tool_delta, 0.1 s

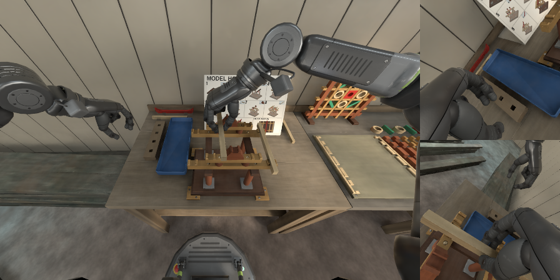R 30 280 295, 1 100 0, -100 1 0, 9, tips 15 34 124, 24 58 126, 7 58 125, -10 43 56, -22 42 51. L -288 327 326, 0 100 -1, -42 -1 -91, 34, tips 15 -22 124, 23 -71 125, 7 -71 125, -10 -40 66, -22 -39 59. Base. Head 0 45. Camera 1349, 0 75 66, 100 0 0

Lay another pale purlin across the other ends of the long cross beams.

R493551523499500500491t502514495i498492497m499493497r500499500l501500501 L500500500500500500501t500500500i500500500m500500500r500500500l500500500 B500500500 E500499
